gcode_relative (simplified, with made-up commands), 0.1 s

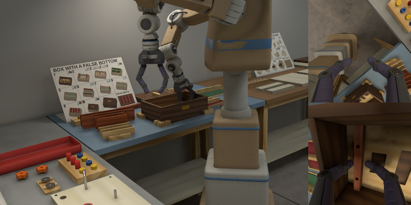R 246 -305 859, -23 -25 -94, 65 68 -34, 23, tips 0 -21 146, 0 19 146. L 290 239 1075, 0 0 -100, 100 3 0, 34, tips 0 26 146, 0 -25 147. Base. Camera -18 1468 1381, 23 -93 -27, -97 -23 -7

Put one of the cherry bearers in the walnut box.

T1 G91 G1 X-0.1 Y0.1 Z0.9 A0.0 B0.0 C0.0 S26.3
T2 G91 G1 X0.0 Y0.0 Z0.0 A0.0 B0.0 C0.0 S34.0
